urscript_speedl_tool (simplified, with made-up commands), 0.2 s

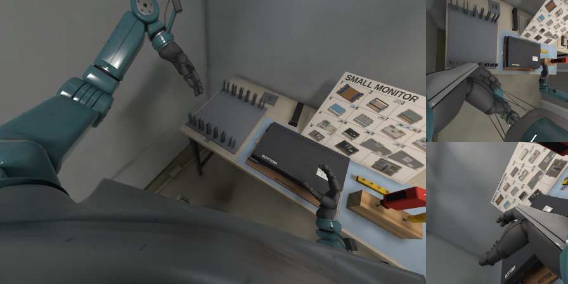R 346 485 168, -53 -30 79, 82 4 57, 90, tips 15 -6 124, 21 99 125, 4 99 125. L -54 293 377, 40 31 -86, -32 -84 -45, 38, tips 15 -20 124, 21 -73 125, 4 -73 125. Base. Head 16 58. Camera 663, 0 85 53, 100 0 0

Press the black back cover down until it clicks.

right: speedl(in_tool([-0.025, 0.111, 0.032, 0.81, -1.13, -0.46]), a=5)
right: rq_move(16)
right: set_thumb([0.000, 0.000, 0.000])
right: set_index([0.000, 0.000, 0.000])
right: set_middle([0.000, 0.000, 0.000])
left: speedl(in_tool([0.000, 0.000, 0.000, 0.00, 0.00, 0.00]), a=5)
left: rq_move(153)
left: set_thumb([0.000, 0.000, 0.000])
left: set_index([0.000, 0.000, 0.000])
left: set_middle([0.000, 0.000, 0.000])
set_base([0.000, 0.000, 0.00])
set_head([0.00, 0.00])
